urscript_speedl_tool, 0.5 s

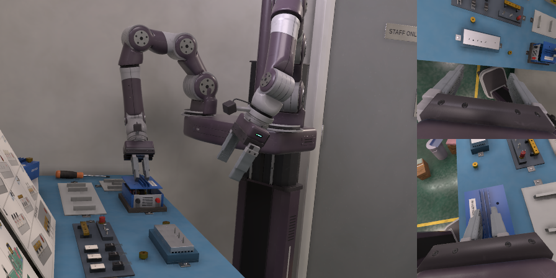R -189 338 1474, 23 74 -63, -94 0 -34, 22. L 67 215 1125, -42 90 12, -27 -25 93, 94. Base. Camera 431, 1 14 99, 100 -7 0

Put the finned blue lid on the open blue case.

speedl(in_tool([-0.020, -0.003, 0.022, 0.00, 0.00, 0.00]), a=5) # right
rq_move(255) # right
speedl(in_tool([0.001, 0.000, 0.000, 0.00, 0.00, 0.00]), a=5) # left
rq_move(0) # left
set_base([0.000, 0.000, 0.000])
